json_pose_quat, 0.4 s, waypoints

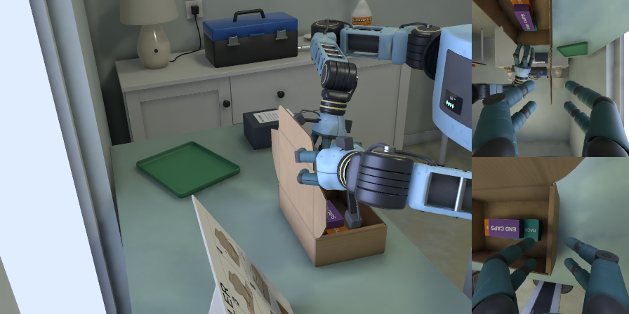R 403 -112 83, 26 22 -94, 4 -98 -22, 45, tips 19 -30 131, 19 31 131, -19 31 131, -19 -31 131. L 515 133 250, -1 -94 -34, 100 -2 2, 44, tips 19 30 131, 19 -30 131, -19 -30 131, -19 30 131. Base. Camera 825 836 661, -20 -87 -46, -97 25 -6
{"right": {"position": [0.403, -0.112, 0.083], "rotation": [0.111, -0.985, -0.007, -0.131], "gripper": 0.045, "thumb": [0.019, -0.030, 0.131], "index": [0.019, 0.031, 0.131], "middle": [-0.019, 0.031, 0.131], "ring": [-0.019, -0.031, 0.131]}, "left": {"position": [0.515, 0.133, 0.250], "rotation": [0.408, 0.587, 0.570, -0.405], "gripper": 0.044, "thumb": [0.019, 0.030, 0.131], "index": [0.019, -0.030, 0.131], "middle": [-0.019, -0.030, 0.131], "ring": [-0.019, 0.030, 0.131]}, "base": [0.000, 0.000, 0.000]}

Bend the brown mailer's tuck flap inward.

{"right": {"position": [0.409, -0.109, 0.056], "rotation": [0.111, -0.985, -0.007, -0.132], "gripper": 0.030, "thumb": [0.019, -0.023, 0.131], "index": [0.019, 0.023, 0.131], "middle": [-0.019, 0.022, 0.131], "ring": [-0.019, -0.023, 0.131]}, "left": {"position": [0.515, 0.115, 0.250], "rotation": [0.408, 0.589, 0.571, -0.402], "gripper": 0.028, "thumb": [0.019, 0.021, 0.131], "index": [0.019, -0.022, 0.131], "middle": [-0.019, -0.022, 0.131], "ring": [-0.019, 0.022, 0.131]}}
